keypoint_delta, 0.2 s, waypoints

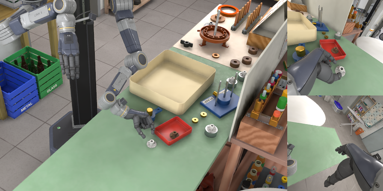R -231 874 1222, 0 100 0, 21 0 -98, 96, tips 15 -12 123, 21 106 124, 4 106 125, -13 107 122, -28 104 102. L 75 1224 1217, 43 64 -64, -83 0 -56, 19, tips 16 -23 125, 15 -70 126, 6 -43 74, -10 -40 66, -21 -40 60. Base. Camera 1268, 3 64 77, 100 -5 0

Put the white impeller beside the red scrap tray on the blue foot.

R500500500t500500500 L502501500503500503496500498t500500500i499500500m500499500r500500500l499500499 B500500500
